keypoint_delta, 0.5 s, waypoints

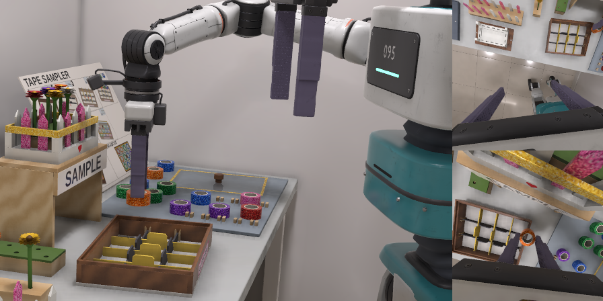R -140 356 1262, 0 100 1, -3 -1 100, 42. L 92 122 897, 0 100 0, -14 0 99, 128. Camera 458, 1 21 98, 100 -6 0

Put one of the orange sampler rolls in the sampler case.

R485514392492500503504501491 L500500500499500500499500500
